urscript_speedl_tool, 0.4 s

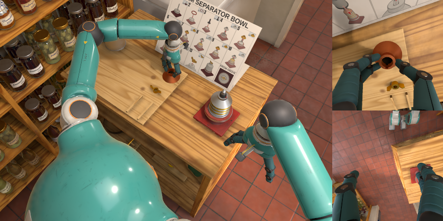R 236 739 296, 0 100 0, -64 0 77, 126, tips 0 -75 146, 12 74 147, -12 74 147. L 26 966 799, -1 100 0, 55 0 -83, 30, tips 0 24 146, 12 -24 147, -12 -22 147. Base. Camera 1814, 0 85 52, 100 0 0

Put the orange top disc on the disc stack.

speedl(in_tool([0.000, 0.000, 0.000, 0.00, 0.00, 0.00]), a=5) # right
rq_move(0) # right
set_thumb([0.000, 0.000, 0.000]) # right
set_index([0.000, 0.000, 0.000]) # right
set_middle([0.000, 0.000, 0.000]) # right
speedl(in_tool([0.003, 0.008, -0.121, -0.01, 0.01, -0.20]), a=5) # left
rq_move(228) # left
set_thumb([0.000, -0.033, -0.010]) # left
set_index([0.000, 0.023, -0.004]) # left
set_middle([0.000, 0.010, -0.007]) # left
set_base([0.000, 0.000, 0.000])
